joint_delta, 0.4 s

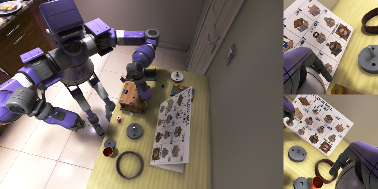R joints 137 69 -79 114 102 -77 12, 458 -215 1163, 0 0 -100, 80 61 0, 28, tips 15 17 124, 15 76 125, 6 44 74, -10 40 66. L joints 112 57 -85 126 55 -76 67, 495 151 988, 0 -1 -100, -99 11 -1, 25, tips 15 -19 124, 15 -74 125, 6 -44 74, -10 -40 66. Torso joints 420. Base. Camera 831 -182 1786, -40 38 -83, 68 74 1

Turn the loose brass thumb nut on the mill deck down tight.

Rt500500500m500500500r500500500 L486497493497485506498501t500500500i500500500m499500499r500500500 B500500500
